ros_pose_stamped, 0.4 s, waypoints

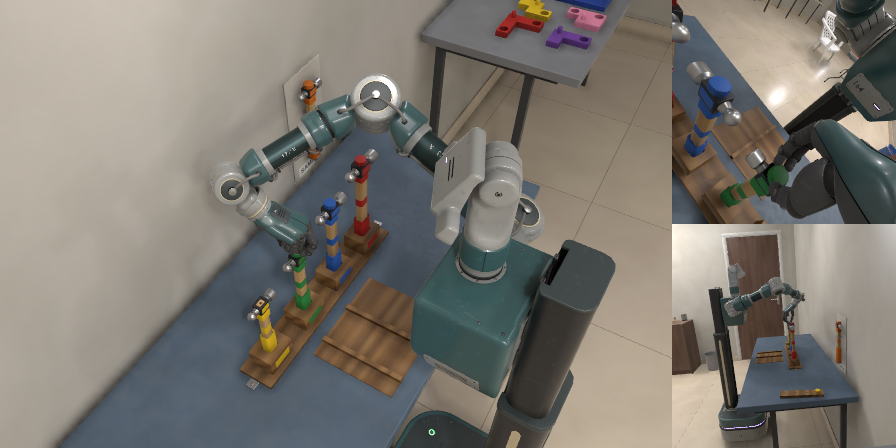R 455 -9 267, -2 -2 -100, -92 -38 3, 19, tips 16 31 124, 23 64 125, 6 65 125, -10 43 56, -22 41 51. Base. Camera -132 639 1304, 40 -54 -74, -83 -55 -4
pose: {position: {x: 0.4553, y: -0.0092, z: 0.2672}, orientation: {x: 0.832, y: -0.555, z: -0.004, w: 0.013}}
gripper: {position: 0.0188}
thumb: {thumb_x: 0.0155, thumb_y: 0.0307, thumb_z: 0.1238}
index: {index_x: 0.0234, index_y: 0.0638, index_z: 0.1250}
middle: {middle_x: 0.0061, middle_y: 0.0651, middle_z: 0.1247}
ring: {ring_x: -0.0101, ring_y: 0.0428, ring_z: 0.0557}
little: {little_x: -0.0218, little_y: 0.0414, little_z: 0.0507}
base: {forward: 0.0000, left: 0.0000, turn_left: 0.000}

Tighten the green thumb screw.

pose: {position: {x: 0.4556, y: -0.0097, z: 0.2665}, orientation: {x: 0.528, y: -0.849, z: -0.016, w: 0.002}}
gripper: {position: 0.0037}
thumb: {thumb_x: 0.0173, thumb_y: 0.0447, thumb_z: 0.1197}
index: {index_x: 0.0227, index_y: 0.0577, index_z: 0.1230}
middle: {middle_x: 0.0062, middle_y: 0.0571, middle_z: 0.1217}
ring: {ring_x: -0.0106, ring_y: 0.0421, ring_z: 0.0562}
little: {little_x: -0.0212, little_y: 0.0410, little_z: 0.0512}
base: {forward: -0.0001, left: -0.0001, turn_left: 0.000}
